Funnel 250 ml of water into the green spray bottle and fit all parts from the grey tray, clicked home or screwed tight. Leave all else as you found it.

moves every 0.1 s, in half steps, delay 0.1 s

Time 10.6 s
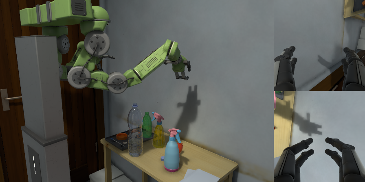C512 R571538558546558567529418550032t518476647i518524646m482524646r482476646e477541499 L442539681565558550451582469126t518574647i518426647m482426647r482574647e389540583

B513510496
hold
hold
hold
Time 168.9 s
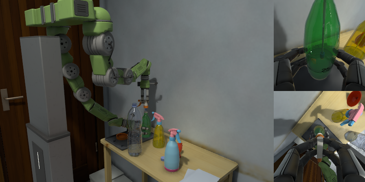C512 R515596617501600498494498400009t519490646i518515646m482513645r482488645e480541549 L516650617595529509510500400067t518543646i518461642m482460640r482544646e411575585

R497532496
R497524496
R499512497
hold
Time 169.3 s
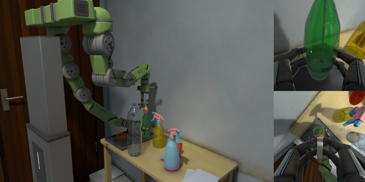C512 R515603617501600498495498400009t519490646i518515646m482513645r482488645e480544549 L516650617595529509510500400067t518543646i518461642m482460640r482544646e411575585

hold
hold
R498502499502500501500
R498508499
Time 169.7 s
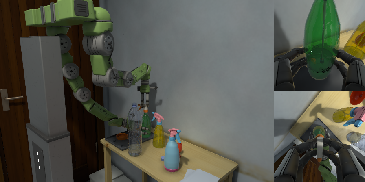C512 R515603617501600499495499400009t519490646i518515646m482513645r482488645e480545549 L516650617595529509510500400067t518543646i518461642m482460640r482544646e411575585

R499510497
R499510497
R497510498
R497510498
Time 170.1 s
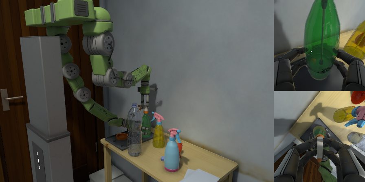C512 R515605617501600499494499400009t519490646i518515646m482513645r482488645e480546548 L516650617595529509510500400067t518543646i518461642m482460640r482544646e411575585

hold
hold
R499502497500518500500
R500502500500540500500
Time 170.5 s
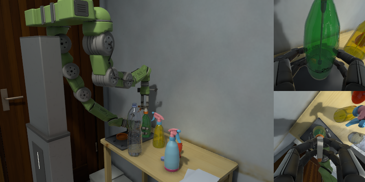C512 R515606617501600499493499400009t519490646i518515646m482513645r482488645e480546548 L516650617595529509510499400067t518543646i518461642m482460640r482544646e411575585

R500502500500564500500
R502502501500580500500
R502502501500588500500
R502502501500590500500
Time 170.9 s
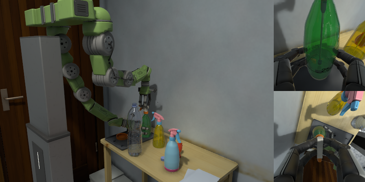C512 R515606618501600499448500415009t519490646i518515646m482513645r482488645e480544549 L516650617595529509510499400067t518543646i518461642m482460640r482544646e411575585

R503502499500590500500
R503502499499588502500
R504502497499588502500
R504502497500590500500
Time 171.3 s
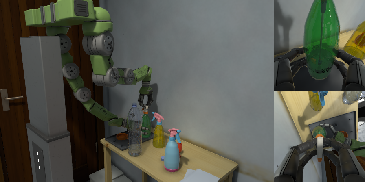C512 R516606618499600499407499463009t519490646i518515646m482513645r482488645e481541550 L516650617595529509510499400067t518543646i518461642m482460640r482544646e411575585

R502502497500590500500
R503502495500588500500
R503502495500588500500
R503502495500588500500
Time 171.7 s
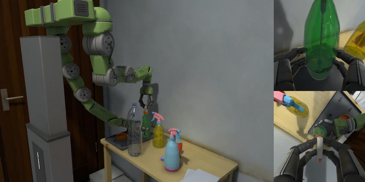C512 R517606618499600500403499526009t519490646i518515646m482513645r482488645e482538550 L516650617595529509510499400067t518543646i518461642m482460640r482544646e411575585

R501502494500590500500e503498499
R500502491500590500500e502508497
R500502491500588500500e502504497
R499502493500588500500
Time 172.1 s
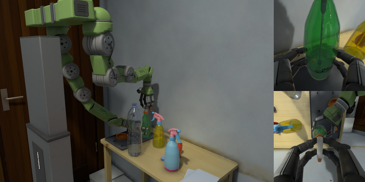C512 R518606617499600500438500579009t519490646i518515646m482513645r482488645e482538549 L516650617595529509509499400067t518543646i518461642m482460640r482544646e411575585

R499502493500588500500e502502497
R498502492500590500500
R498502492500588500500
R498502492500588500500e500500496
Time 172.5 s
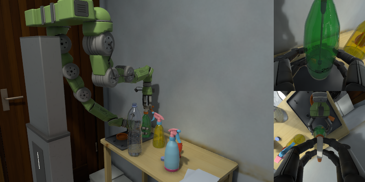C512 R518606616499600501498499600009t519490646i518515646m482513645r482488645e482537548 L516650617595529509509499400067t518543646i518461642m482460640r482544646e411575585

R495502493500590500500e498512495
R495502493500590500500e497508496
R494502494500588500500
R494502494500588500500e497500498
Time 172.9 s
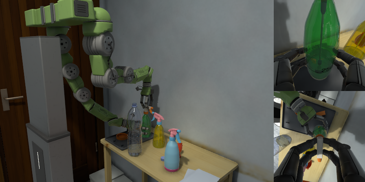C512 R518607615500600501558499582009t519490646i518515646m482513645r482488645e481538547 L516650617595529509509500400067t518543646i518461642m482460640r482544646e411575585

R493502496500588500500e497506498
R493502496500590500500e497502501
R493502496498590499500e497500501
R492502498498588499500e496504503
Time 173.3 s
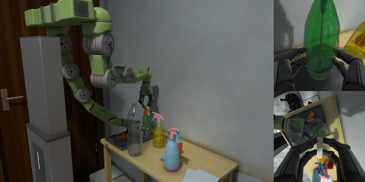C512 R517607615500600501595500531009t519490646i518515646m482513645r482488645e481538546 L516650617595529509509499400067t518543646i518461642m482460640r482544646e411575585

R492502498500588500500
R494502499500590500500
R494504499500588500500e499502506
R493504501500588500500 Le505494503
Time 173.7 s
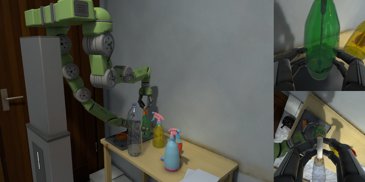C512 R516607615501600501595500468009t519490646i518515646m482513645r482488645e480537546 L516650617595529509510500400067t518543646i518461642m482460640r482544646e411575584

R495502502498588499500e500498509
R495504502498584499500e501504510
R496504500500554500500
R497502498
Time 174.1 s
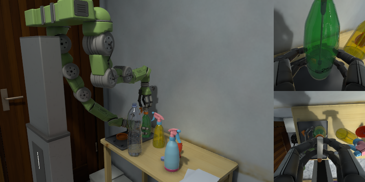C512 R515607616501600500560499420009t519490646i518515646m482513645r482488645e480538547 L516650617595529509509499400067t518543646i518461642m482460640r482544646e411575585

hold
hold
Rt500515493i500479491m500480491r500519491
Rt500499500i500499500m500499500r500501500
